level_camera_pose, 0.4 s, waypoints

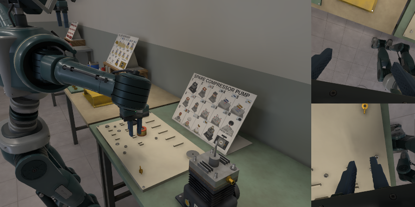R -85 481 800, -1 100 0, -85 -1 -52, 26. L -516 93 1309, 0 100 0, 60 0 -80, 110. Base. Camera 605, 0 40 92, 100 0 0
R479620450499600500415499448026 L371523577500600500560500420110 B500500500

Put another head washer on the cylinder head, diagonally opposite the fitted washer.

R456639472499600499415499448026
